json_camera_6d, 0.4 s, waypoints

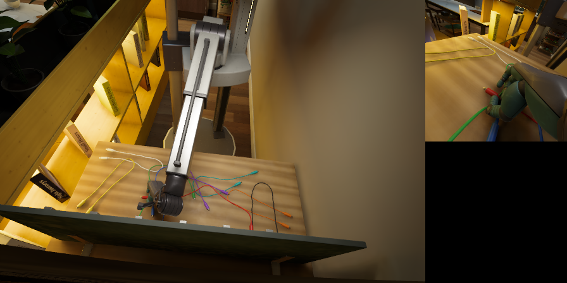R -277 236 902, -50 56 66, -18 -81 56, 8, tips 17 28 104, 18 67 105, 6 36 87, -8 32 78, -19 32 70. Base. Camera 899, 9 -58 -81
{"arm": {"position": [-0.277, 0.236, 0.902], "rotation": [-0.847, -0.157, -0.508, -0.184, -0.811, 0.556], "gripper": 0.008, "thumb": [0.017, 0.028, 0.104], "index": [0.018, 0.067, 0.105], "middle": [0.006, 0.036, 0.087], "ring": [-0.008, 0.032, 0.078], "little": [-0.019, 0.032, 0.070]}, "base": [0.000, 0.000, 0.000]}

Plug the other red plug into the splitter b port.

{"arm": {"position": [-0.276, 0.230, 0.893], "rotation": [-0.846, -0.158, -0.509, -0.184, -0.809, 0.558], "gripper": 0.008, "thumb": [0.018, 0.028, 0.104], "index": [0.017, 0.067, 0.105], "middle": [0.006, 0.036, 0.087], "ring": [-0.008, 0.031, 0.077], "little": [-0.018, 0.032, 0.071]}, "base": [0.000, 0.000, 0.000]}
